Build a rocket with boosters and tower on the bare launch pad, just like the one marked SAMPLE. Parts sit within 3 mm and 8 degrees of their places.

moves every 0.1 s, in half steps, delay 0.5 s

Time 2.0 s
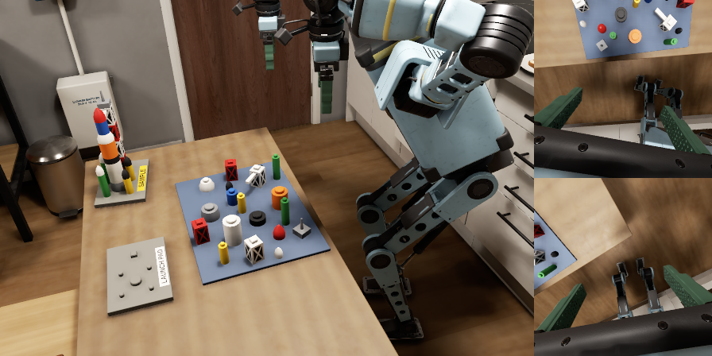C536 R494634578501600500503500600110e515591652 L523616482500600501503499600110e591578449

hold
R500494500e494508499 L500494500
R502480499e485516497 L503482500e495494491
R502466499e483510495 L503466500e494482487
R500452500500500503500e487500493 L500454500500500503500e495468491
R501444502e491492489 L500444500e497460497
R503450500e497484490 L503450500e499460498
R502460499e500480490 L503462500e500462497
R500464500e501480492 L500464500e502462496
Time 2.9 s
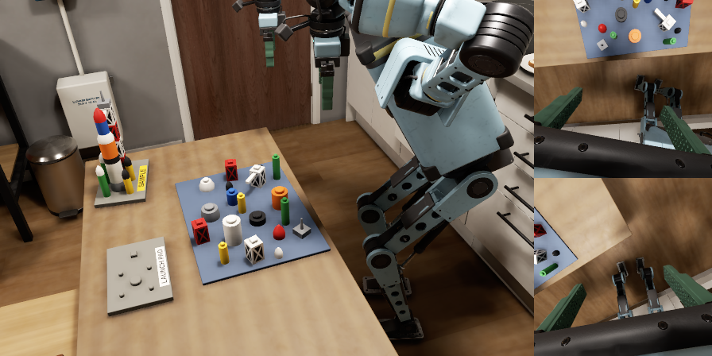C536 R494630578501600500503500600110e512593651 L524612482500600501503499600110e590576448

R500464500e502480493 L499464498e500460497
R500464500e504480492 L500464500e500458497
R500468500e504484492 L498466501e500456497
R497480500e504492492 L496476501e497456497
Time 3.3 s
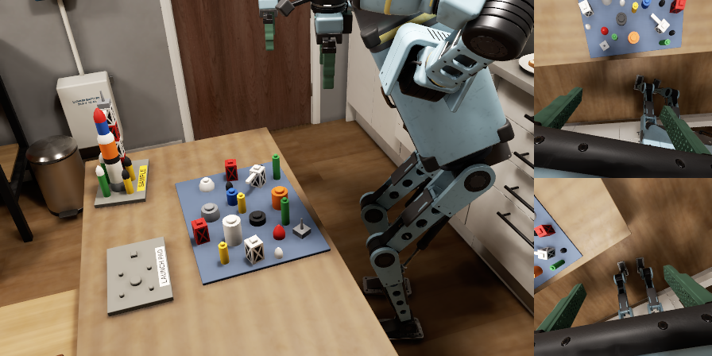C536 R495618578499600500503500600110e511589649 L524601482499600500503500600110e590567447

R496496501500500497500e500510490 L494494499500500497500e493474495
R497506500e497516493
hold
hold
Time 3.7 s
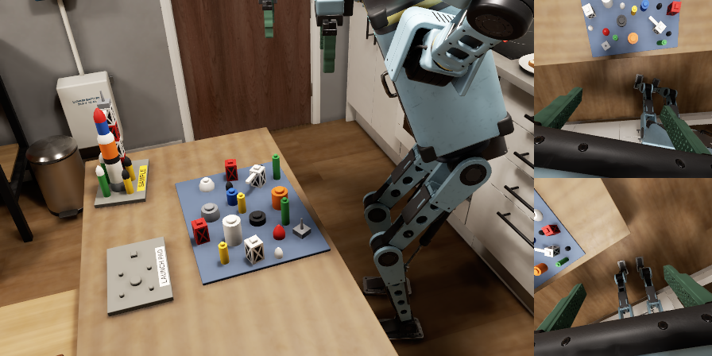C536 R495610578499600500503500600110e512585647 L524593482499600501503500600110e590558447

hold
hold
B499501499
B498503496
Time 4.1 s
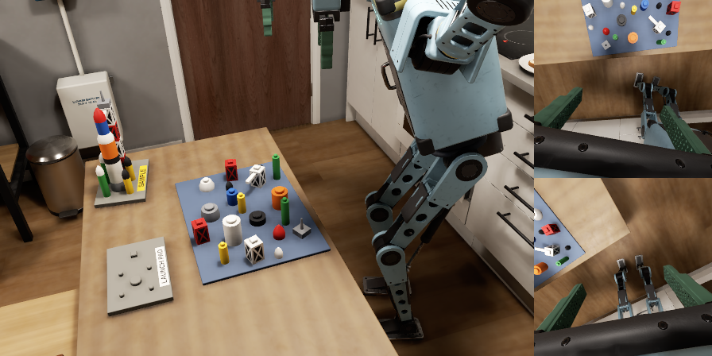C536 R494611578501600500503500600110e512587646 L523593482501600501503499600110e589555446

B496506492
B494510489
B491513486
L500500497 B489515483
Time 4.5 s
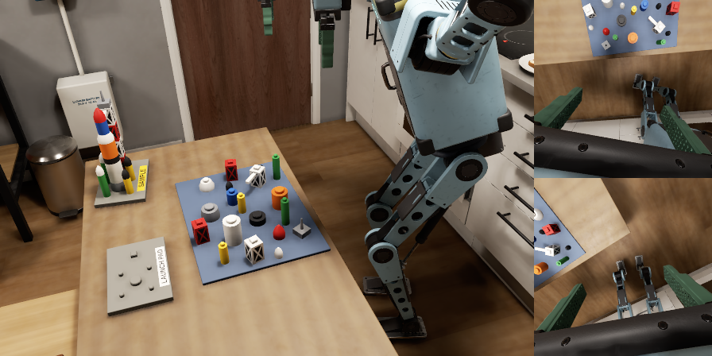C536 R494610578501600500503500600110e512587646 L523592482500600501503499600110e589555446

B488517479
B487520476
B485522474
B484525471
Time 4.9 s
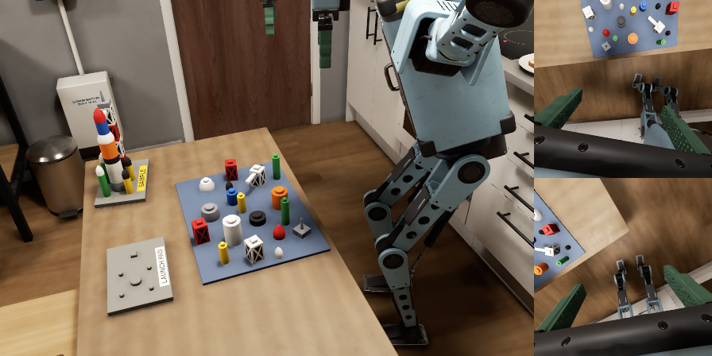C536 R497610578501600500506500600110e517587645 L523592481500600501506499600110e587555442

B482527468
B481529466
B480531464
L500500500 B479533462
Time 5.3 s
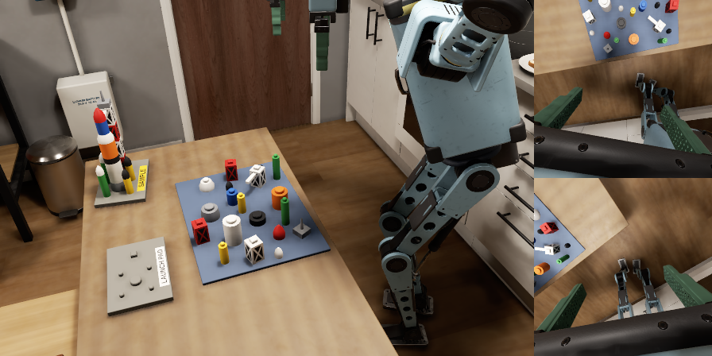C536 R503610577501600500514500599110e528587642 L522592478500600501513499599110e583555435

B477535460
B477536458
B476537457
B476538456
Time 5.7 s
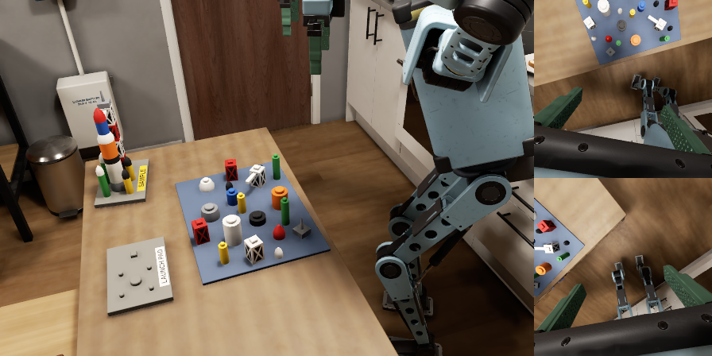C536 R511610574500600500524500597110e543587636 L520592473500600500524499597110e577555424

B475539455
B475540454
B474540453
B474540453
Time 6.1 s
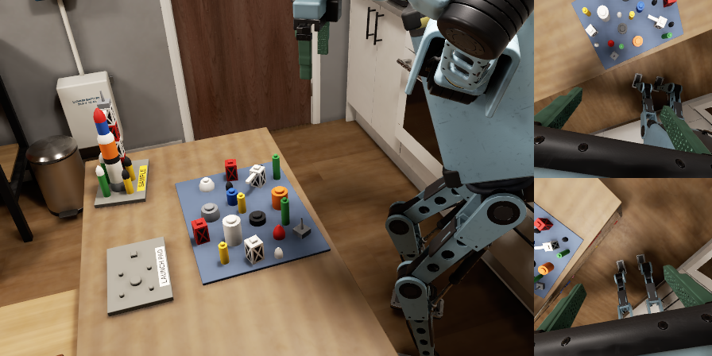C536 R521610568500600500536500593110e560587626 L517592468500600500536499593110e567554412

B475540453
B475540454
B475539455
B475538456
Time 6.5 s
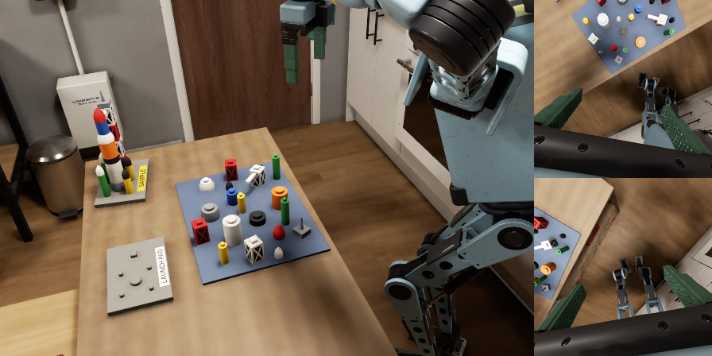C536 R531610562500600500549500587110e578587614 L512592463500600500549499587110e554554401

B476537457
B477536458
B478535459
R498500501 B478534461
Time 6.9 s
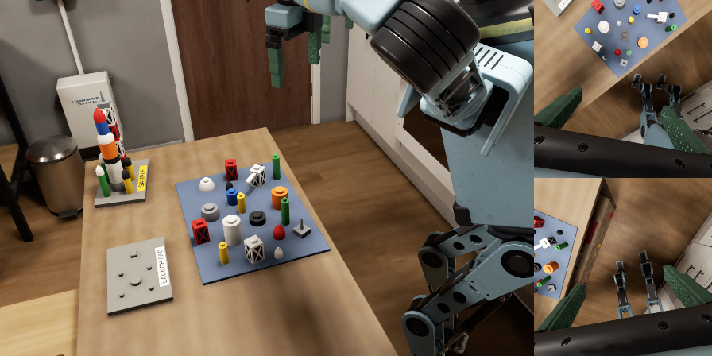C536 R540610554500600500561500579110e594587598 L507592459500600500561499579110e540554391

B479532463
B481530466
B482527468
B483525470
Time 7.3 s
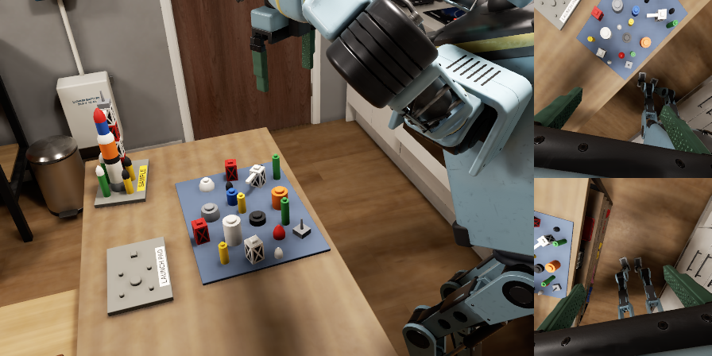C536 R547610545500600500571500570110e606587582 L502592455500600500571499571110e525555384

B485523472
B486521476
B488518479
B490515482
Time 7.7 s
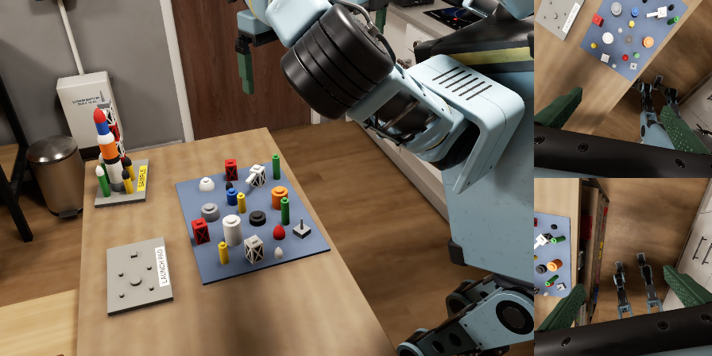C536 R552610537500600500578500562110e615587568 L498592452501600500578499563110e513555379

B491513485
B493510488
B495507491
B497504495
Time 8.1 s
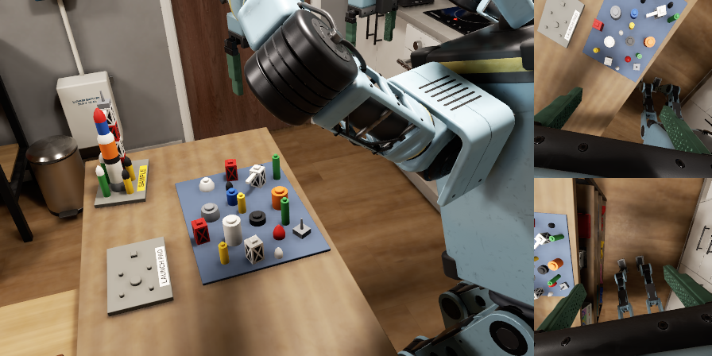C536 R555610531500600500583500556110e620587557 L494592451501600500582499557110e504555377

hold
hold
hold
hold
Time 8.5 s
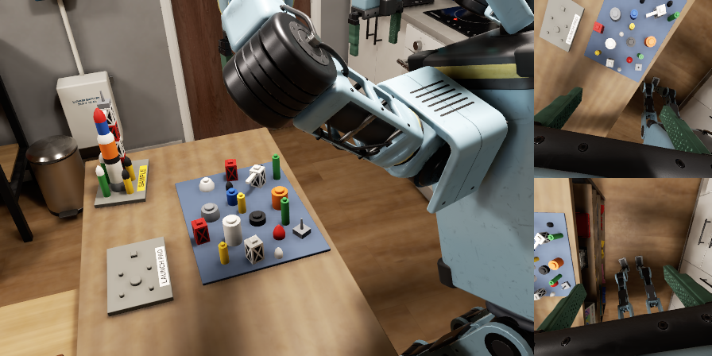C536 R556610528500600500585500553110e623587552 L493592451501600500585499553110e499555376

hold
L489520506500502500460
L479544515500504500460
L466568522500506500460
